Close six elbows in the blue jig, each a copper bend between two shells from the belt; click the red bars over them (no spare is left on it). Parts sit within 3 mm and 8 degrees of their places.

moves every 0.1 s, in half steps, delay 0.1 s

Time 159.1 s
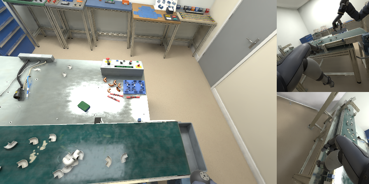C557 R542672168500600499400500493018t515524624i515570625m506543574r490540566l479539560e597666232 L543673052506581558543550425096t515512623i521394624m504394625r487393622l472396602e622664000

hold
hold
hold
hold
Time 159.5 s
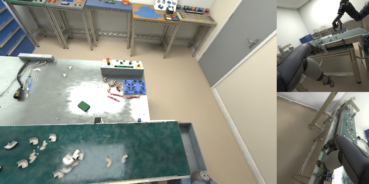C557 R542672169500600499400500493018t515524624i515570625m506543574r490540566l479539560e597666232 L543673052506581558542550425096t515512623i521394624m504394625r487393622l472396602e622664000

B501500500
B505500500
B512500501
B518500503
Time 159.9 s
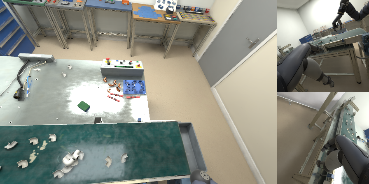C557 R541671169500600499400500494018t515524624i515570625m506543574r490540566l479539560e597666232 L542673053507581558542550424096t515512623i521394624m504394625r487393622l472396602e621664000

B524500506
B529501507
B534501508
B540501507
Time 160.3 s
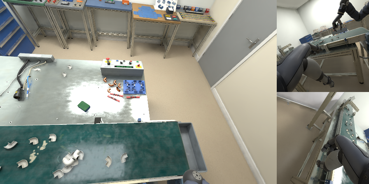C557 R530672169500600499400500494018t515524624i515570625m506543574r490540566l479539560e588666232 L529673053507582557542550424096t515512623i521394624m504394625r487393622l472396602e609664000

B545501506
B549501506
B554502505
B558502504
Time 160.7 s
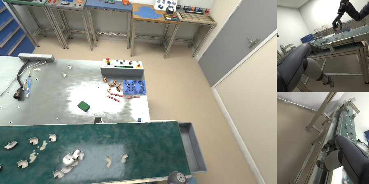C557 R509672167500600499400500493018t515524624i515570625m506543574r490540566l479539560e568666230 L509673051507582558542550424096t515512623i521394624m504394625r487393622l472396602e591664000

B561502501
B564501499
B567501499
B569501499
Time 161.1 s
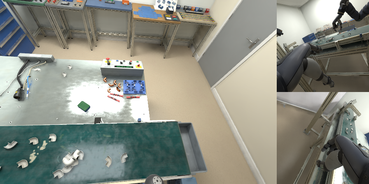C557 R481672164500600500400500493018t515524624i515570625m506543574r490540566l479539560e540666228 L482673048506581558542550424096t515512623i521394624m504394625r487393622l472396602e565664000

B570501499
B571501498
B572501497
B572501497
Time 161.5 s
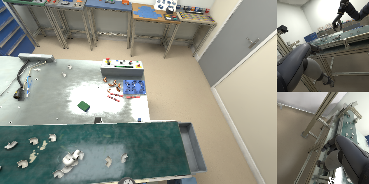C557 R449672162500600499400500493018t515524624i515570625m506543574r490540566l479539560e509666225 L451673046506581558542550425096t515512623i521394624m504394625r487393622l472396602e534664000

B572501497
B571500497
B569500497
B567500499
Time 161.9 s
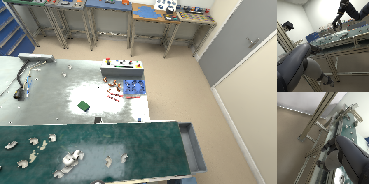C557 R418672160500600499400500493018t515524624i515570625m506543574r490540566l479539560e478666223 L418673044507581558542550424096t515512623i521394624m504394625r487393622l472396602e501664000

B565501500
B562500500
B558500498
B554500499
